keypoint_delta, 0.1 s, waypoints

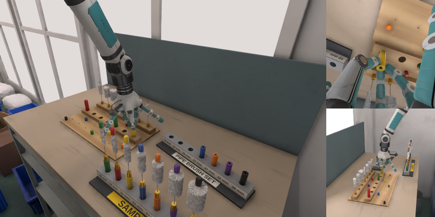R -114 434 663, 12 99 3, -25 0 97, 14, tips 0 -14 147, 113 -37 129, 9 13 147, -9 12 147, -113 -36 129. Base. Camera 517, 1 47 88, 100 -2 0

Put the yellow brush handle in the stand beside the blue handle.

R513468496495500512502501486t500514491i492503507m493490493r507490492l508503507 B500500500
